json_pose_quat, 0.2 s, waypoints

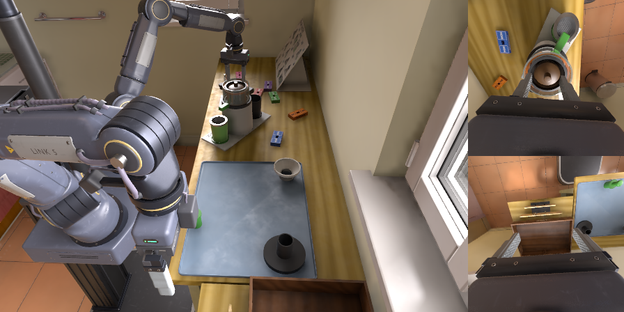R 389 -418 479, 0 0 -100, 0 100 0, 110. L 416 563 271, 0 0 -100, -97 24 0, 57. Base. Camera 519 -694 909, -8 76 -65, 100 7 -5
{"right": {"position": [0.389, -0.418, 0.479], "rotation": [0.001, 0.000, -1.000, -0.001], "gripper": 0.110}, "left": {"position": [0.416, 0.563, 0.271], "rotation": [0.001, 0.616, -0.788, 0.000], "gripper": 0.057}, "base": [0.000, 0.000, 0.000]}

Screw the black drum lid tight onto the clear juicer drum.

{"left": {"position": [0.426, 0.524, 0.286], "rotation": [-0.001, 0.598, -0.802, 0.002]}}
